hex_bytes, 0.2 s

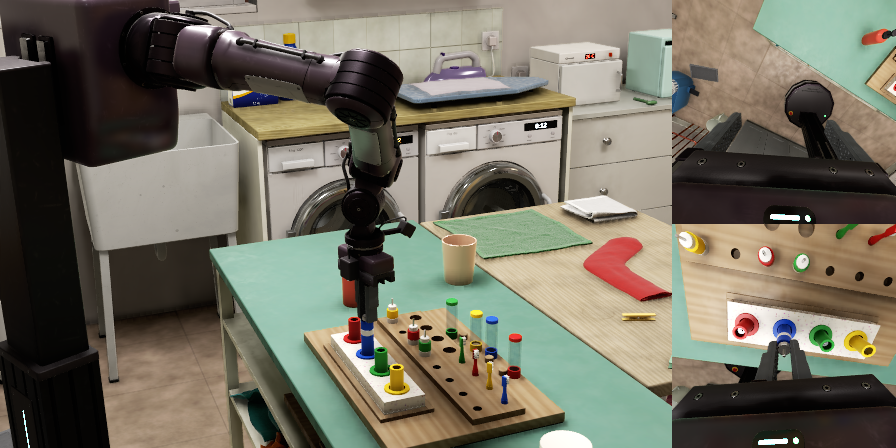R 34 676 1492, 1 100 0, 55 0 -84, 15. L -386 275 1968, 0 100 0, 69 0 -72, 110. Base. Camera 809, -1 32 95, 100 3 0

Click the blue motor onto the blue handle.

8118077888047E6800B2C810812801800800800000800800800
